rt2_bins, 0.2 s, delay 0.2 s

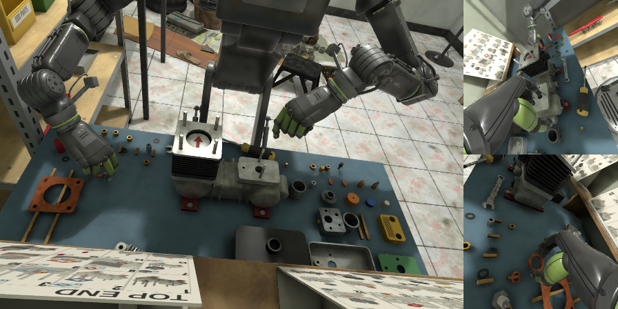R 439 -369 37, 0 0 -100, 50 87 0, 33, tips 15 17 125, 24 65 126, 6 64 125, -10 42 57, -21 41 52. L 370 72 182, 0 0 -100, -31 95 0, 39, tips 15 -10 124, 15 -84 125, 7 -43 74, -10 -40 66, -21 -39 60. Base. Camera 892 -154 662, -66 13 -74, -1 98 18

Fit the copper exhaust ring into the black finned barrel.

0 121 133 130 122 117 133 208 128 128 128 128 128 128 128 128 128 128 128 128 128 128 128 128 128 128 128 128 128 151 128 128 128 128 128 128 128 128 128 128 128 128 128 128 128 128 128 128
